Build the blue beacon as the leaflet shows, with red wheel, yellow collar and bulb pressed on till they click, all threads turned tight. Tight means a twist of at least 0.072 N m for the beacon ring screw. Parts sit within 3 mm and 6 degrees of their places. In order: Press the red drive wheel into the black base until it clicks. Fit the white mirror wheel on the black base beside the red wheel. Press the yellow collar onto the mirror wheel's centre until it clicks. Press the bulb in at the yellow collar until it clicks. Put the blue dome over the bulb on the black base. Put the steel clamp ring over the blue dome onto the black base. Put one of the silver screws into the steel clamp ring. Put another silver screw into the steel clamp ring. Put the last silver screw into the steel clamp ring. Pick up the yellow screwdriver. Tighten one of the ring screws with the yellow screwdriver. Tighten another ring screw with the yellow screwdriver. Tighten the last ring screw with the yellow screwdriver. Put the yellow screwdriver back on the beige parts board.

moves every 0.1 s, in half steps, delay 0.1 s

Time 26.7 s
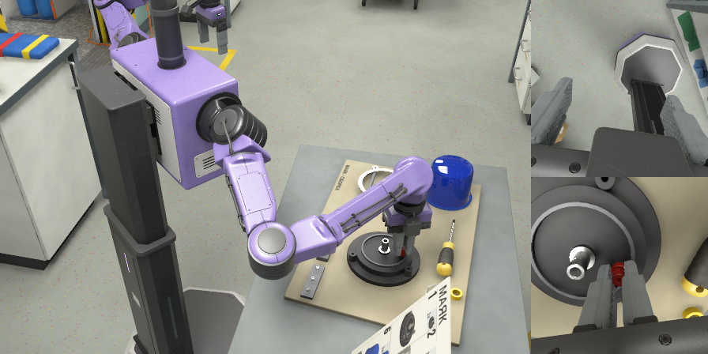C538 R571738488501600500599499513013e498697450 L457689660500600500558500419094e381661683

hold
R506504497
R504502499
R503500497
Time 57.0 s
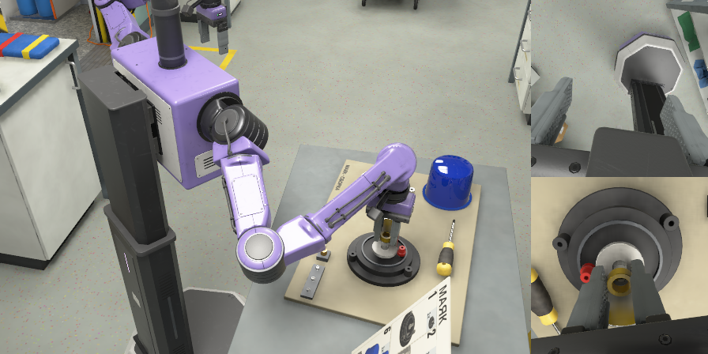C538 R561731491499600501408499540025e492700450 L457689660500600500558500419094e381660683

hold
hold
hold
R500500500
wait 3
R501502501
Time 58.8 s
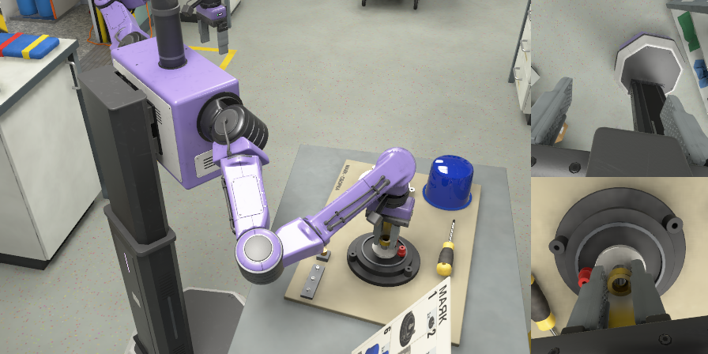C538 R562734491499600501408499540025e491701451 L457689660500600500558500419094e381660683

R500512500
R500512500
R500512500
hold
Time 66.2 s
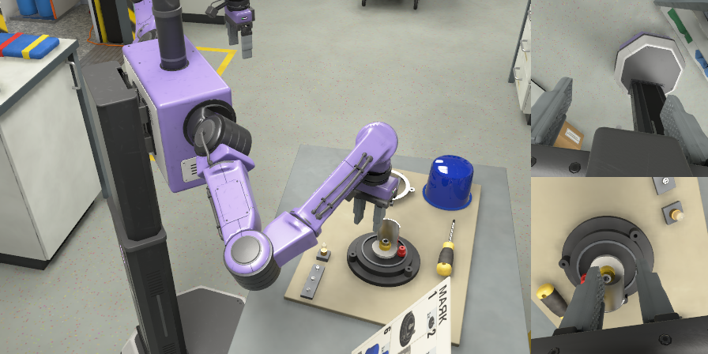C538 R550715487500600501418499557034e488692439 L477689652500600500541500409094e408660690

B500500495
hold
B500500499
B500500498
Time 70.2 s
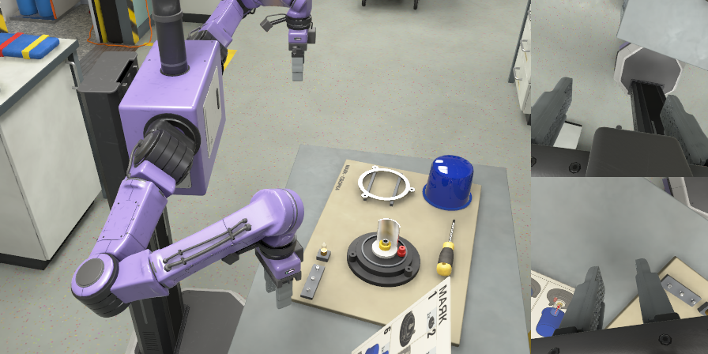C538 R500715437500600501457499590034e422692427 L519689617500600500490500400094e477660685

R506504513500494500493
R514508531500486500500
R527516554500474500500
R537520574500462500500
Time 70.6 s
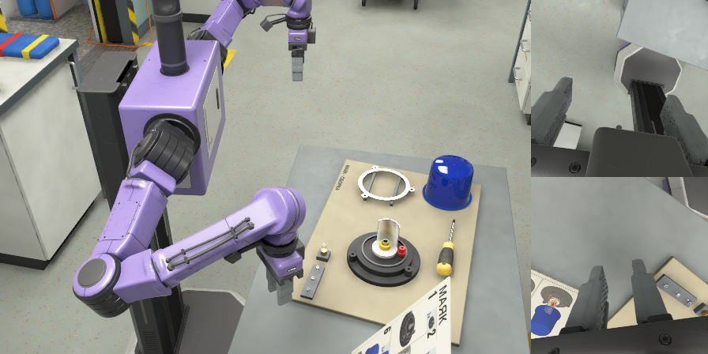C538 R501716440500600501453499588027e423692426 L519689617500600500490500400094e477660685

R547526597500452500500
R555530612499444499500e574436474
R558532622499440499500e589394474
R560534626500438500500e603348480
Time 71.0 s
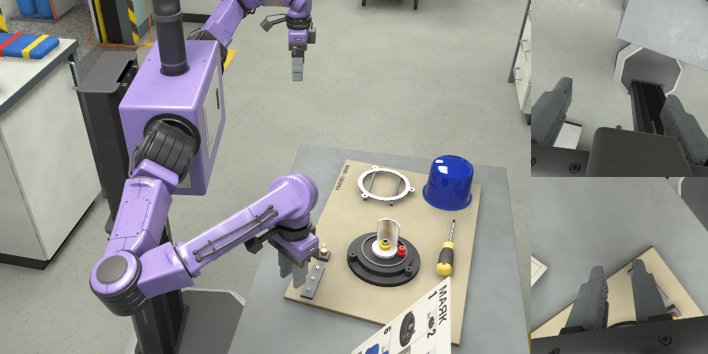C538 R508720455500600500432500573027e432687423 L519689617500600500490500400094e477660685

R560536626501438499500e622324504
R558536628503440500500
R558536628504440499500
R557536626504442499500
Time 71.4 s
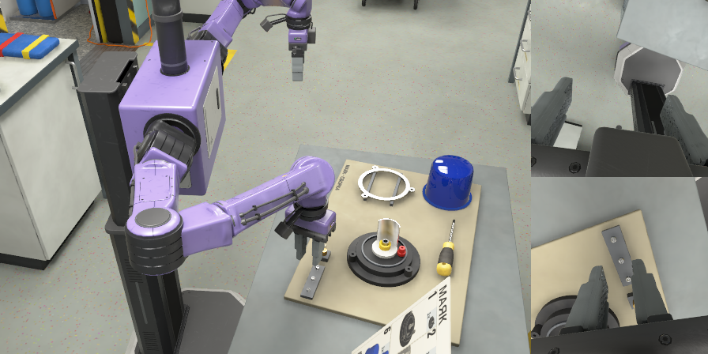C538 R518726474499600498411500546027e450661422 L519689617500600500490500400094e477660685

R552532615504446499500
R544530597504456499500
R529528568504468499500
R516528542
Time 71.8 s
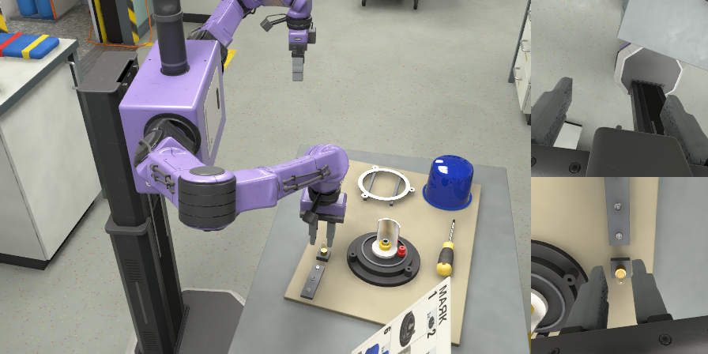C538 R526731491499600499402500520027e471647432 L519689617500600500490500400094e477660685

R507520520
R504512507501496499500
hold
hold
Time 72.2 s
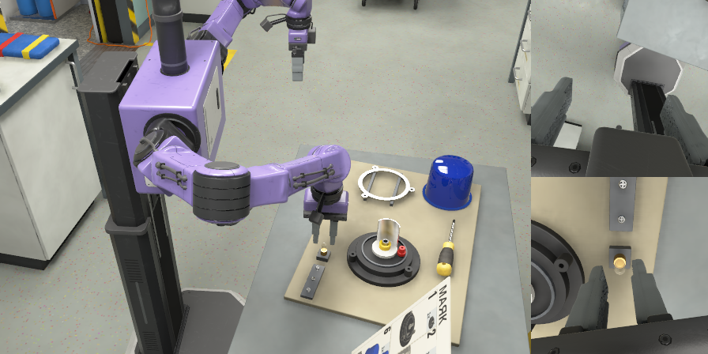C538 R527734494500600500401500514027e477647435 L519689617500600500490500400094e477660685

hold
R499512499
R497526497
R497538497
R499542499
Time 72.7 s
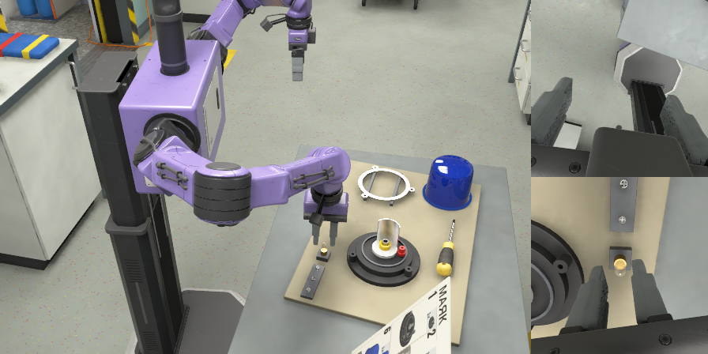C538 R527735494500600500401500514027e478648435 L519689617500600500490500400094e477660685

R500536500
R500526500
R500516500
hold
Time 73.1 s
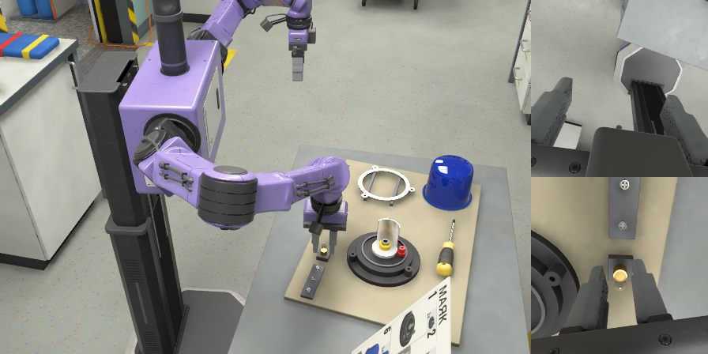C538 R527741494500600500401500514027e480650435 L519689617500600500490500400094e477660685

hold
hold
R500500500500500500496
hold
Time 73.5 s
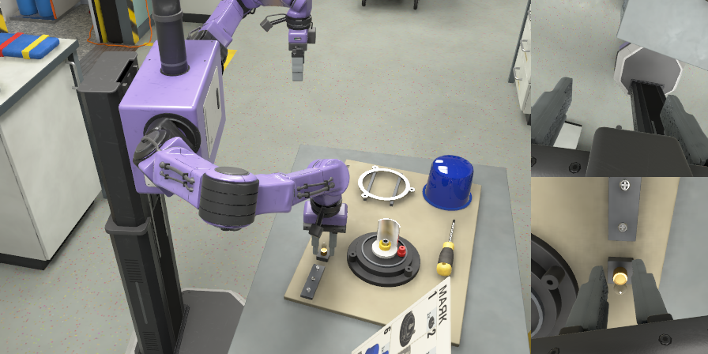C538 R527742494500600500401500514027e480650435 L519689617500600500490500400094e477660685

R500500500500500500496
hold
R500500500500500500496
hold
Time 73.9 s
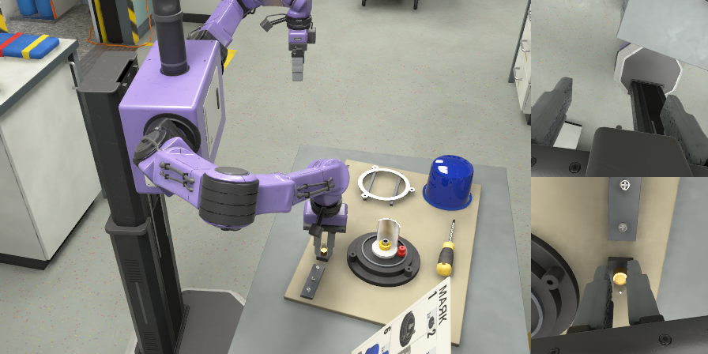C538 R527742494500600500401500514015e480650435 L519689617500600500490500400094e477660685

R500500500500500500496
hold
R499498499500500500497
hold
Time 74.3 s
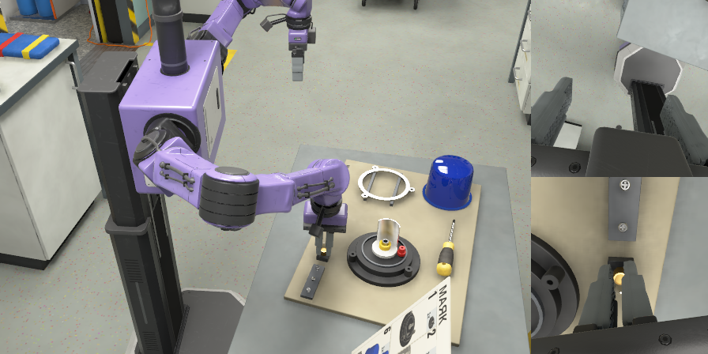C538 R527742494500600500401500514011e480650435 L519689617500600500490500400094e477660685

hold
R500500500
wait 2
R500480500
R506456500500502500500
R527430497500506500500
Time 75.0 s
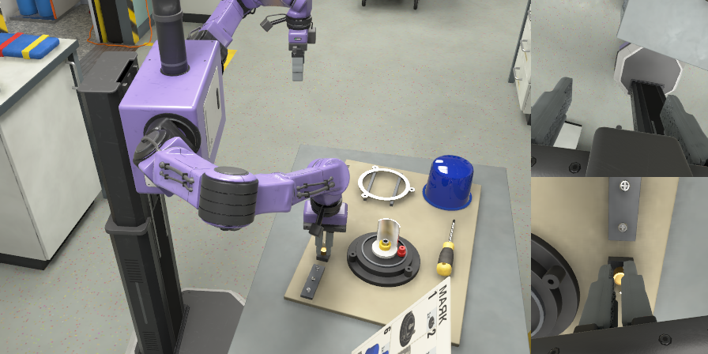C538 R527741494500600500401500514011e480650435 L519689617500600500490500400094e477660685

R554416494500512500500
R584410492500518500500
R604412490500522500500
R615414491500524500500
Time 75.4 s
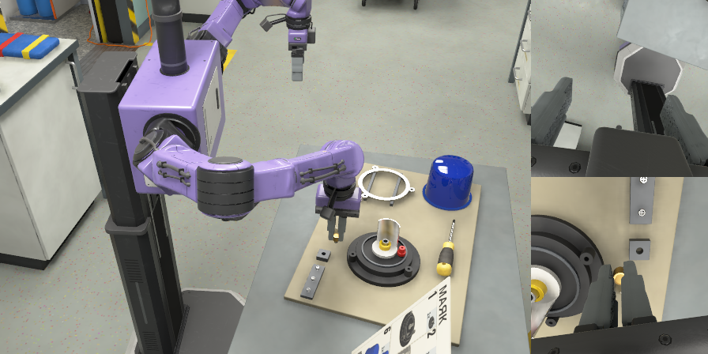C538 R536728493500600500402500521011e479646437 L518689617500600500490500400094e477660685

R617418489500526500500
R612434491500526500500
R602460491500524500500
R573508494
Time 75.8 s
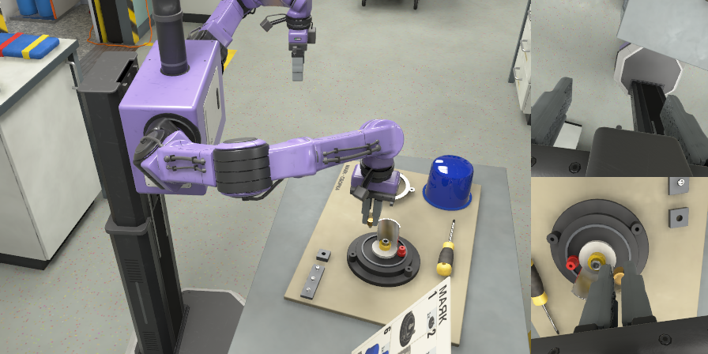C538 R554716491499600500406499535011e486642444 L519689617500600500490500400094e477660685

R541552495
R516566497
R504558499
R500534500
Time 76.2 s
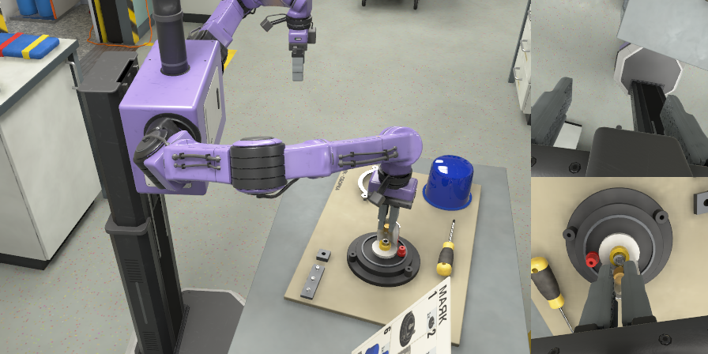C538 R561722491499600500408499539011e492644449 L519689617500600500490500400094e477660685

hold
hold
hold
hold
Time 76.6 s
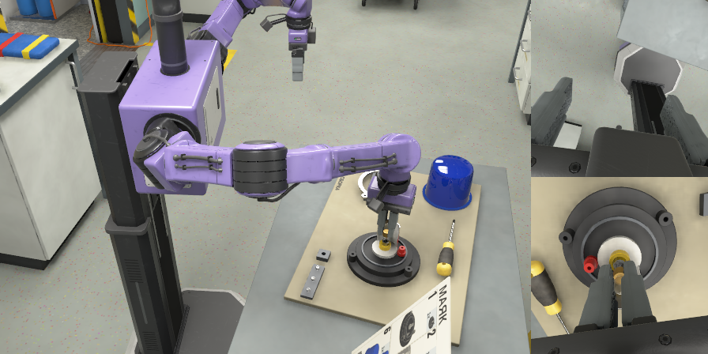C538 R561725491500600500408500539011e493646449 L519689617500600500490500400094e477660685

R499506499
R499510499
R499510499
hold
hold
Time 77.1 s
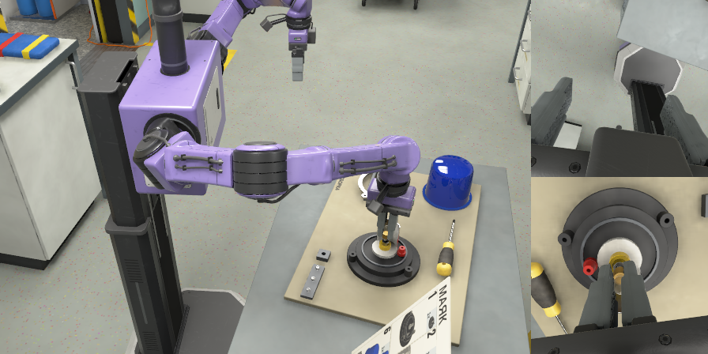C538 R561727491500600500408500539011e493647448 L519689617500600500490500400094e477660685

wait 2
R500500500
R501502501
R501508501
R500512500
R500512500
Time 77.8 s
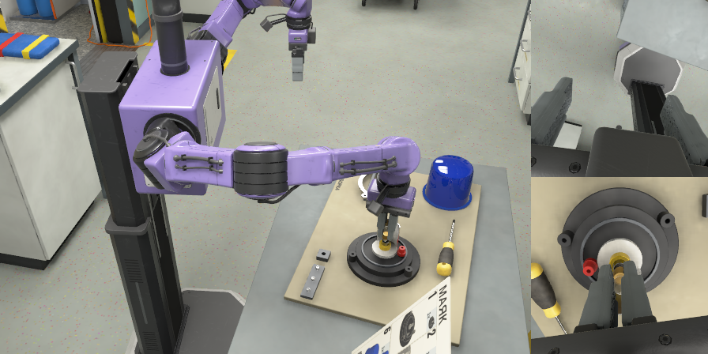C538 R561727491500600500408500539011e494647449 L519689617500600500490500400094e477660685

hold
hold
hold
hold
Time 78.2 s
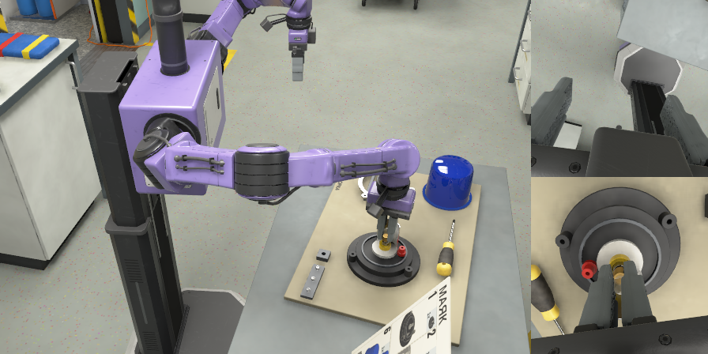C538 R561729491500600500408500539011e494648449 L519689617500600500490500400094e477660685

R500508500
R500514500
R500522500
R499524499
R499530499
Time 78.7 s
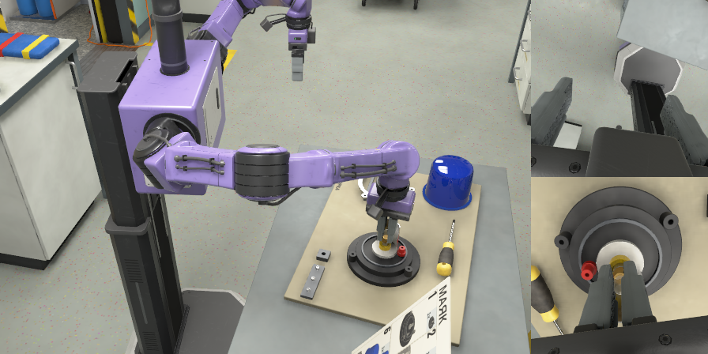C538 R562730491500600500408500539011e494648449 L518689617500600500490500400094e477660685

R499534499
hold
hold
R499532499500500503500
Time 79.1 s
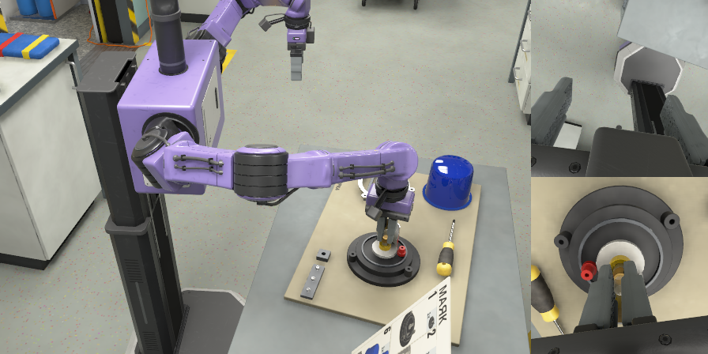C538 R562730491501600500408501539011e494649449 L518689617500600500490500400094e477660685

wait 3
R499522499
R499512499
R499502499
R499496499
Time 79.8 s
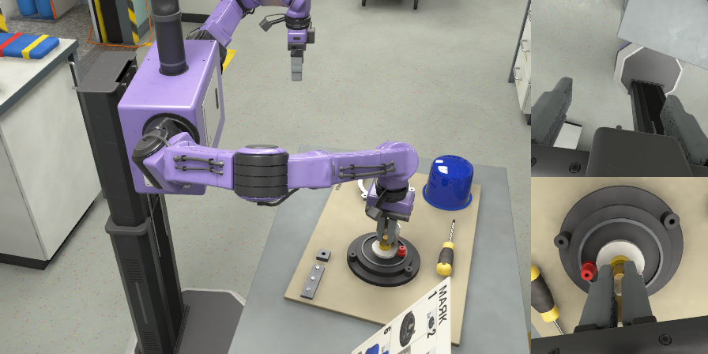C538 R562730491501600500408501539011e494649448 L518689617500600500490500400094e477660685

R499494499
hold
hold
hold
R499496499500500500511
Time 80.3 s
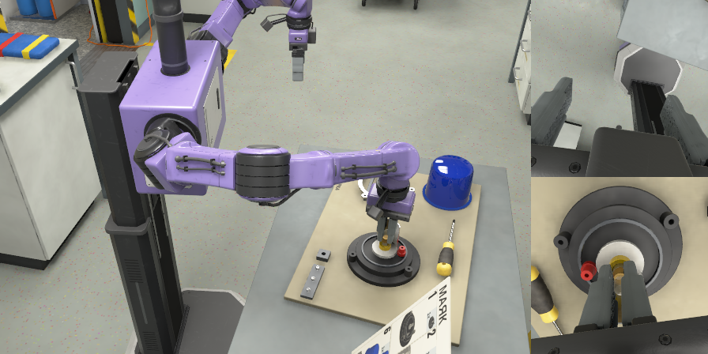C538 R562730491500600500408500539011e494648448 L519689617500600500490500400094e477660685

hold
R499496499
hold
hold
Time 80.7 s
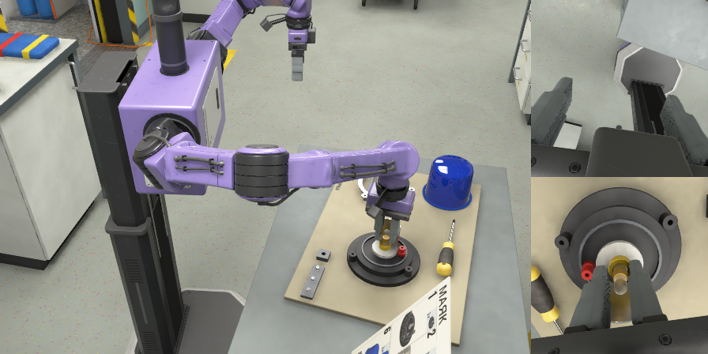C538 R561729491500600500408500539022e494648448 L519689617500600500490500400094e477660685

hold
hold
hold
hold
R500482500 L516506491500506497482
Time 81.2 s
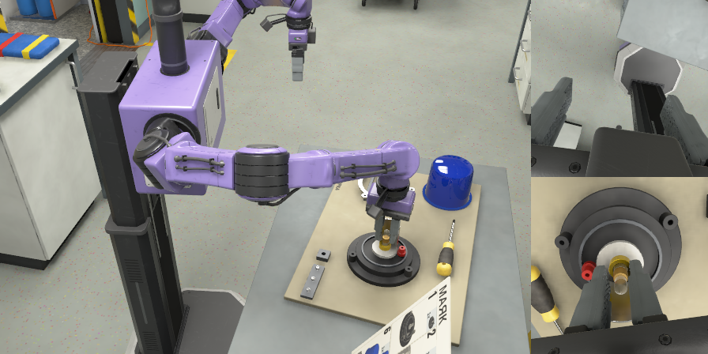C538 R561729491500600500408500539022e494648448 L519689617500600500490500400094e477660685

R500464500 L538512482499514493500
R503442503501500499500 L567522467496524487500
R509434510503502497540 L590530454497534481500
R535446536513502494540 L611538444494542478500
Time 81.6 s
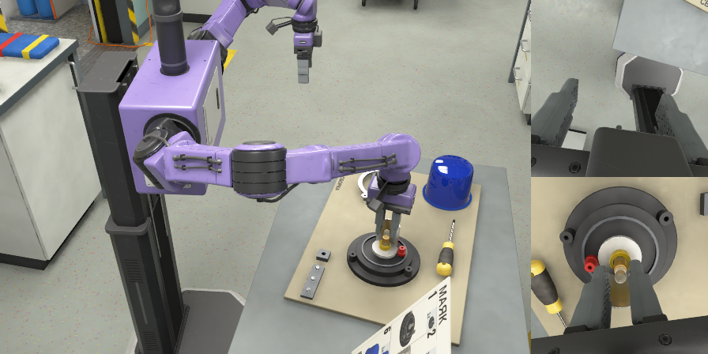C538 R562722491501600501408500539022e493645448 L527691613505600499480500402076e482658683

R566466565523504490540 L625542436493548474500
R589484587533504486524 L633544432490550474500e570508464
R599494599539506484500 L637544431487552474500e570516461
R603498603541506482500 L636544430484552474500e567526461
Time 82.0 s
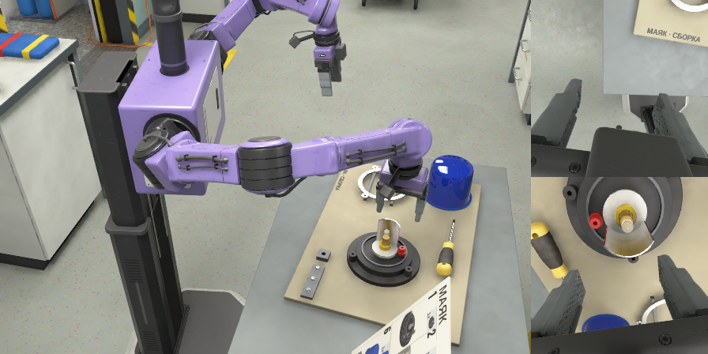C538 R571718501506599512409500541076e496646452 L544697604515599493458500409076e490657678

R603498606541506480500 L634544428484552474500e566526457
R605496605541506480500 L633544427483552475500e565534455
R605496605541506480500 L633544427481550476500
R606496604541506480500 L632542425480550478500
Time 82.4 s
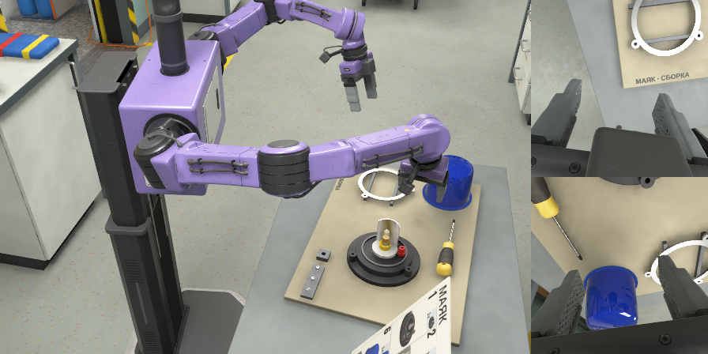C538 R588717517516593533410500544076e504654460 L565704593523595480434500424076e501661671

R602500602538506479500 L630542426478550479500
R589512587534506481500 L629542428477550480500e565548428
R569526567526504484500 L627542426476550482500e564558421
R543536542518504490500 L627542426475550484500e565558402
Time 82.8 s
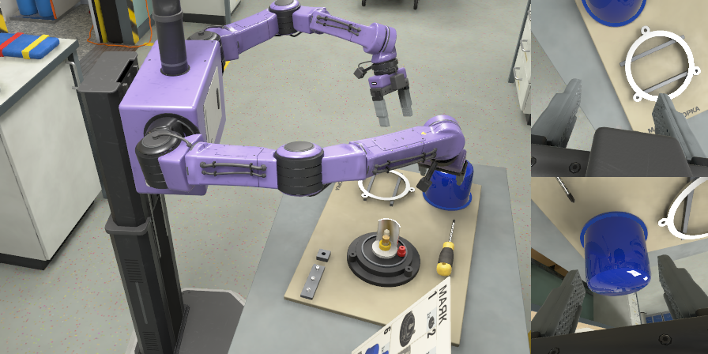C538 R603718532526583550411500546076e511664472 L586711581523590463416499445076e511667662

R524534521 L624540426474550486500e566556382
R509524508 L614540433475546487500e560548369
R503514500 L598536442478540490500e547540358
L566536460485526492500
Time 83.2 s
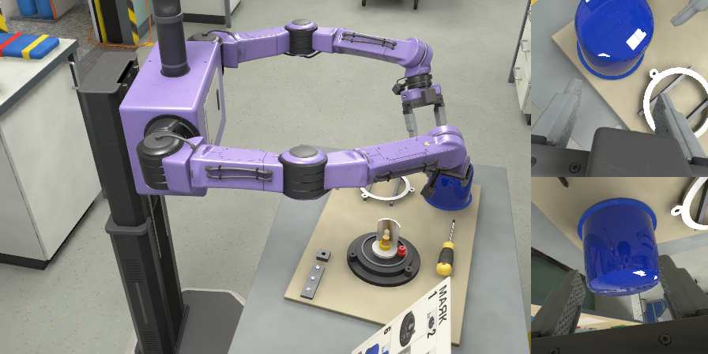C538 R607723536529579554412500547076e513671477 L605717570516582446405499470076e522675644

L537536475490516495500
L515528489
hold
hold
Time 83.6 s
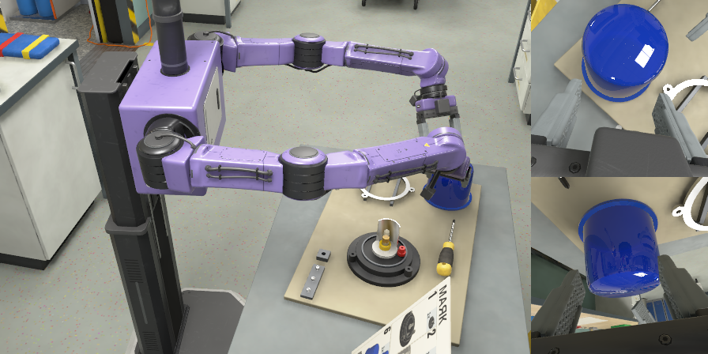C538 R607723536529579554412500547076e513671477 L611722566512579440402500480076e526679629

hold
hold
R500516503 L499518496
R501534504 L499536493
R501550507 L499550487
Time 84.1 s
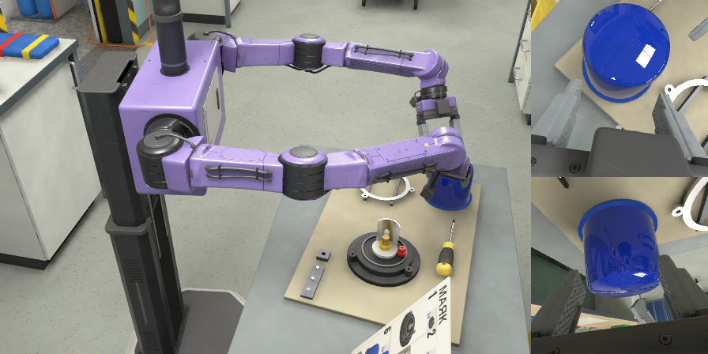C538 R607724536529579554412500547076e513672477 L611724566513579440402500480076e526680628

R504554507 L501552489
R504542507 L501544489
R502530509 L499530490
R502516509 L501516489
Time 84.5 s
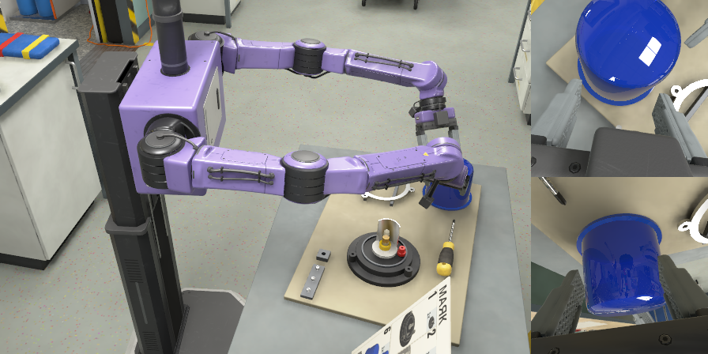C538 R608731537529579554412500547076e514675479 L612731564512579440402500480076e526683627

R502508511 L499508487
R504502513 L501504486
R505500514 L499502484
L501500489
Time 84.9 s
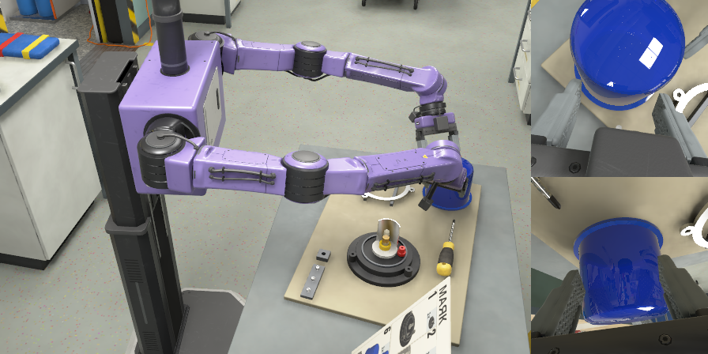C538 R608733539529579554412500547076e514677482 L612733562513579440402500480076e526684625

hold
hold
hold
hold
R500480508500496500497 L496478493500502500497
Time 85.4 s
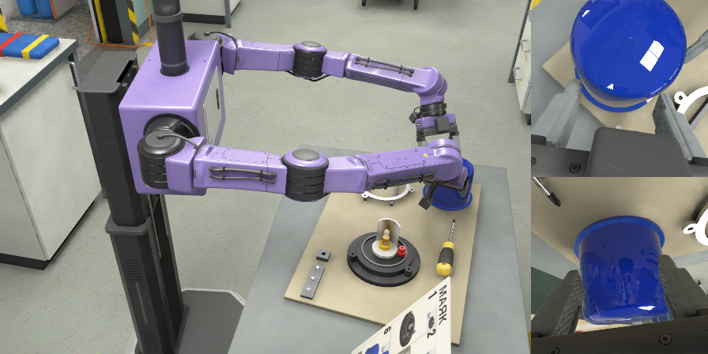C538 R609733539530579554412500548076e514677483 L612733562514579440402500478076e526683624

R500458508 L496458493
R498434510499498501497 L496432490501504501500
R494418508497498503500 L493418490503504500500e504468496
R493410504496498504500 L489410485504504502497
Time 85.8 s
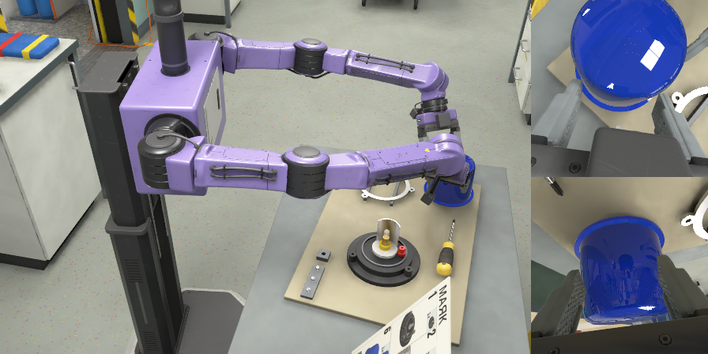C538 R609729539529580553412500547074e514674483 L612729562514580441402500478075e526681625

R489408499494498503500 L485408481505502503500
R482412492494498503500 L479412473507502502500
R473418482493498504500 L471416462508502503500
R462428470494498505500 L460426450508504503497
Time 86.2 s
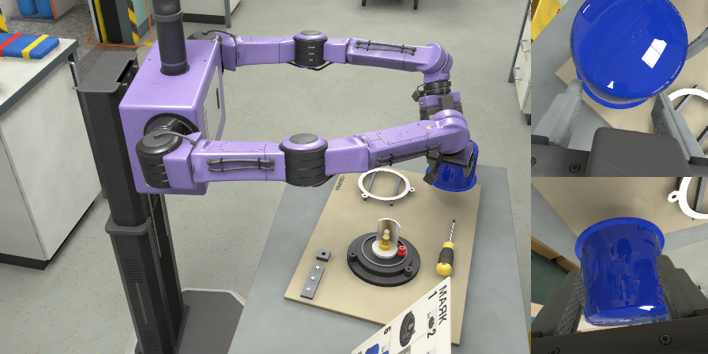C538 R608715538528582550412501548074e514666482 L611715561513582444402500478074e527674625

R453440459493498507500 L449438441508504503500
R445456453493498507497 L441454432508504503500
R439470447491498505500 L437468427510502502500e499482496
R437482444491498505500 L435480424510504502500
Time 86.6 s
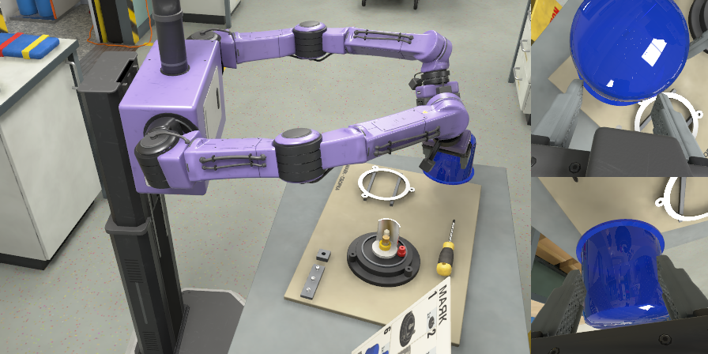C538 R602705531525585545412500548073e511657473 L605705554512586450402500478073e527668625

R437490444491498505500 L433488423511504503500
R435494443491496508500 L432492421510504505497
R435496443491496508500 L432496421510504505500
R435496443491496508500 L432496421508504503500
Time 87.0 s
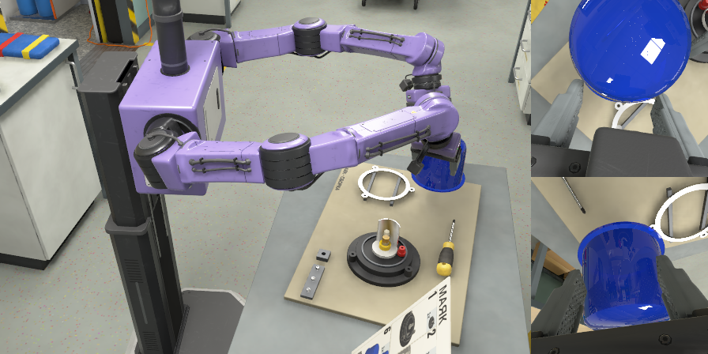C538 R591703519522589539412501548073e503651459 L595703543510590457402501478072e527664622

R437496444491498508500 L433496423508504503500e501486462
R437496444491498505500 L433496423508502503500e501486456
R437496444491496505500 L432496421511504503500e495486453
R437498444493496507500 L432496421510504505500e496486447
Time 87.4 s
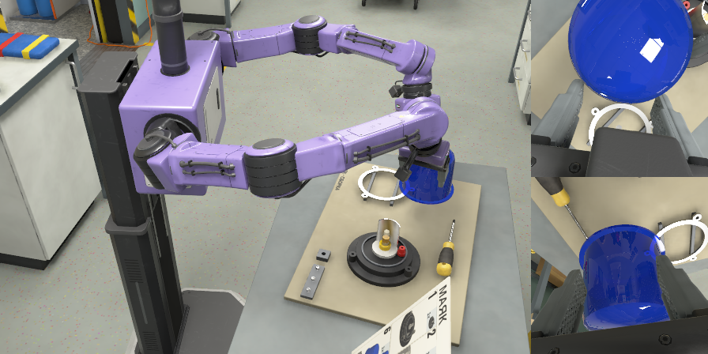C538 R582702508519592533412501548072e495648450 L585702532509592463402501478072e527662616

R435498443493496507500 L432496421508504503500
R437498444493496507500 L432496421508502503500
R435496445493496507500 L431496423507502502500
R435496445494496505500 L431496423505504503500
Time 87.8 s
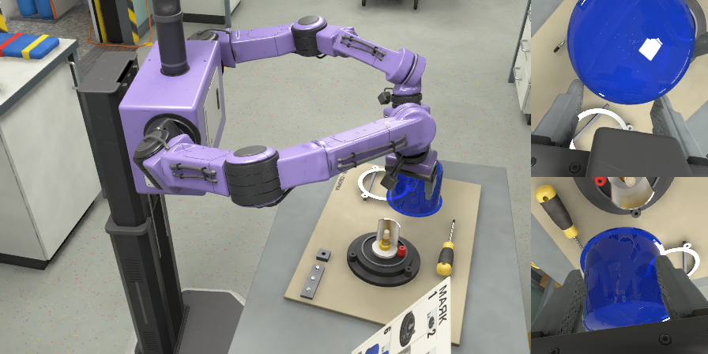C538 R573702499517594528412501548072e490647444 L577702523508595468402501478072e526659610

R435496445496498504500 L431496423505504503500
R437498444497498505500 L432498421505504503500e485494435
R439498447497496505500 L435498424e486494437
R449498458498496504500 L444498435501502501500e487500450
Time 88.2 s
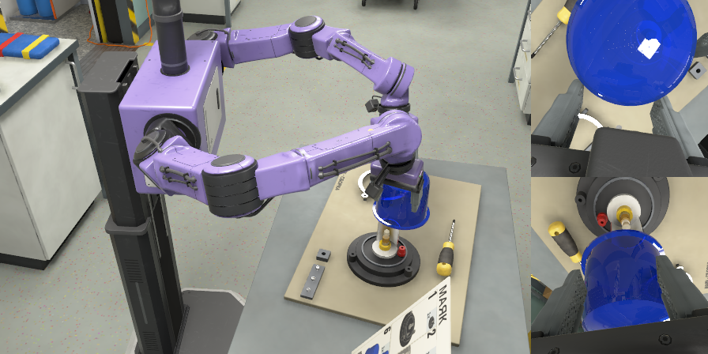C538 R563702488514596524412501548072e481647437 L567702513507596474402501478072e524656601

R462498472 L457498450
R475498490 L471498467
L483498478
hold
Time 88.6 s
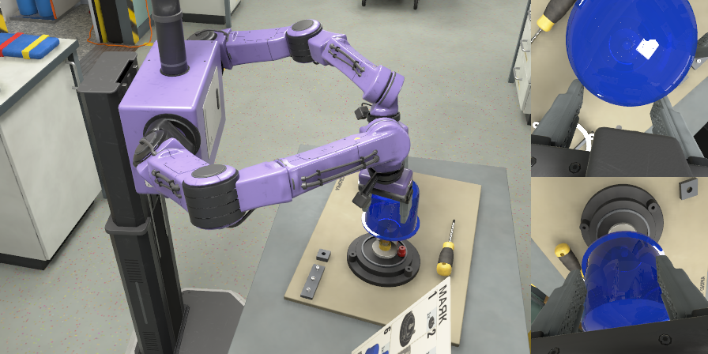C538 R557702481513597521412501548072e474648433 L560702505506597476402501478072e522656594

R497498511
hold
hold
R495516512 L491516490
R494536514 L491536490
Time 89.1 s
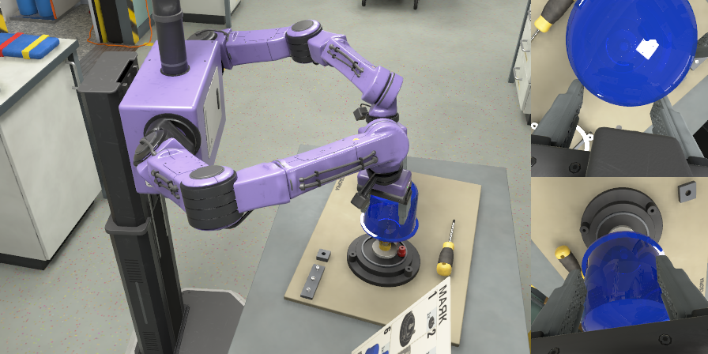C538 R556702480513597521412501548072e473648433 L560702505506597476402501478072e522656594

R494558514 L491560490
R496574514 L493574490
R498580513 L493582490e510542502
R498580513 L493582490e508544500
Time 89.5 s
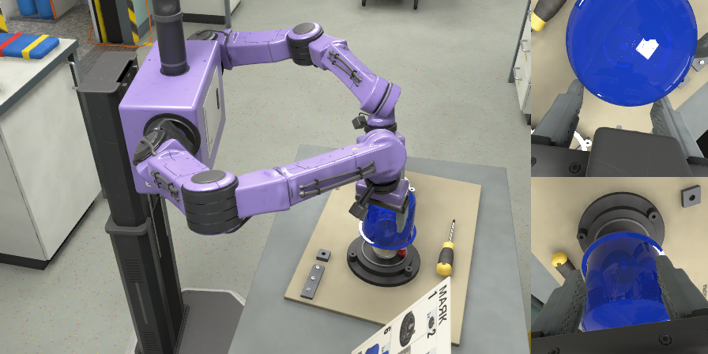C538 R556709480513597521412501548072e474650432 L560709505506597476402501478072e523658595

R498568513 L492568488496502501500e506540497
R495552512 L492554488
R497536511 L492536488
R498526513 L493526490
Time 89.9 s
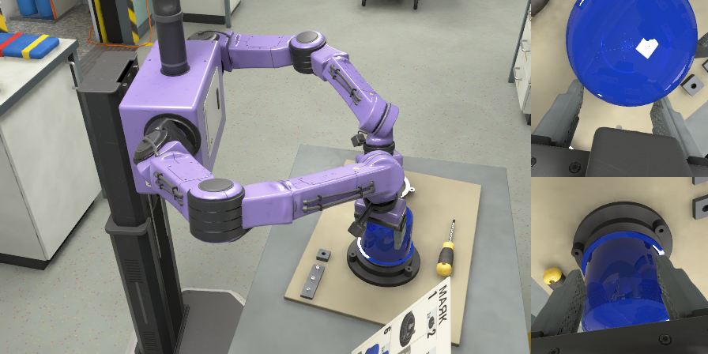C538 R556722480512597521412501548072e475654431 L560722505506597476402500478072e524665596

R498518513 L493518490
R498516513 L493516490
L493510490
hold
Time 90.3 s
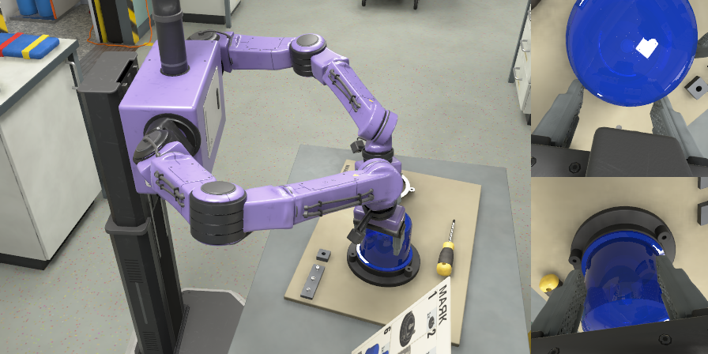C538 R556725480513597521412501548072e476655431 L559725505506597476402501478072e524666596

hold
hold
R498504513503496500516 L493504490499502501517
hold
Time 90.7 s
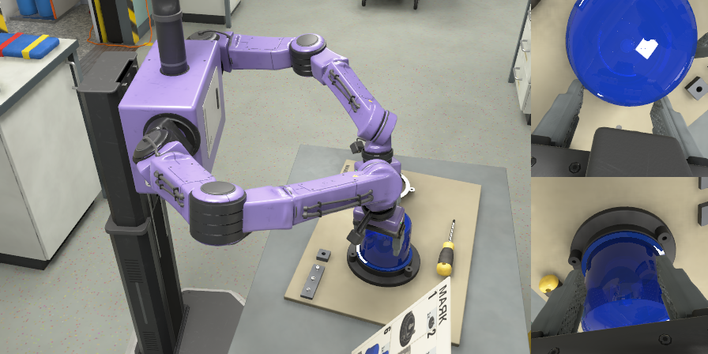C538 R556725480513597521412501548072e475655431 L559725505506597476402501478072e524666596

L496504493499502501500
hold
R499498499 L500500503
R497498494 L501498507
